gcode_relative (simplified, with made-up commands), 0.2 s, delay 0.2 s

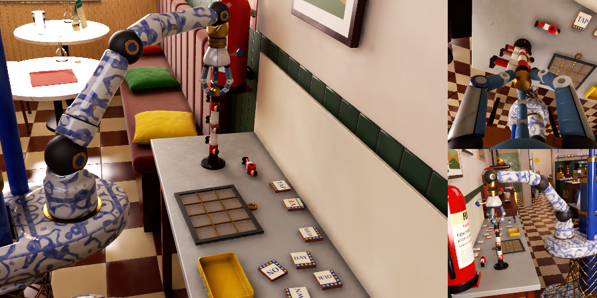R 587 131 286, 0 0 -100, -44 -90 0, 29, tips 0 -23 147, 20 11 147, -19 11 147. Base. Camera -140 -1165 841, 45 76 -46, 87 -49 4

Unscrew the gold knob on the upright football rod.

G91 G1 X0.3 Y-0.6 Z-0.3 A-0.1 B0.1 C21.7 S10.3
M100 (thumb) 0.0 4.9 -2.5
M100 (index) -5.4 -3.6 -3.6
M100 (middle) 5.5 -3.1 -3.6
